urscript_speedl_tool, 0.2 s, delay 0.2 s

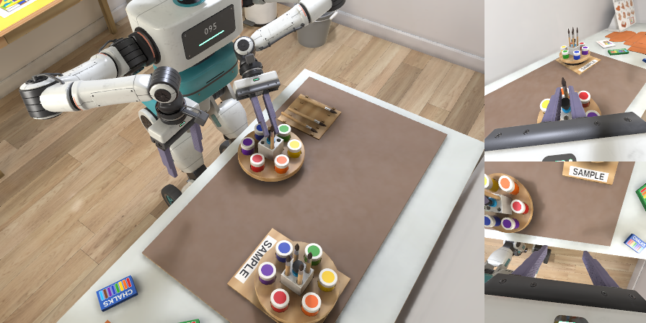R -201 828 660, 0 100 0, -61 0 -79, 90. L 28 869 785, 26 50 -83, -95 0 -30, 18. Base. Camera 1790, -5 79 61, 100 6 0

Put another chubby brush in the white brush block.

speedl(in_tool([0.000, 0.000, 0.000, 0.00, 0.00, 0.00]), a=5) # right
rq_move(75) # right
speedl(in_tool([-0.025, -0.037, -0.074, 0.08, -0.22, -0.03]), a=5) # left
rq_move(218) # left
set_base([0.000, 0.000, 0.00])
